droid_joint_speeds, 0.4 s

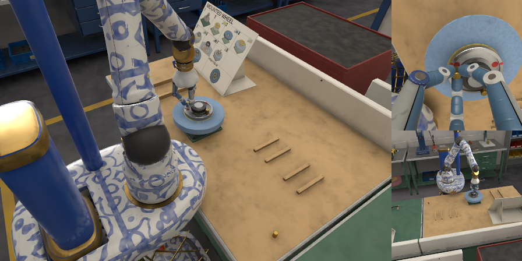R joints -82 24 -42 123 23 40 63, 325 268 122, 3 -1 -100, 80 -60 3, 6, tips 0 -11 146, 10 5 146, -10 6 146. Torso joints 590. Base. Camera -72 -432 759, 38 61 -70, 85 -53 0

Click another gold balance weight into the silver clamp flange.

[-0.12, 0.03, -0.05, 0.05, -0.06, -0.11, 0.11, 0.93, 0.000, 0.000, 0.000, 0.000, 0.000, 0.000, 0.000, 0.000, 0.000, 0.000, 0.000, 0.000, 0.000]
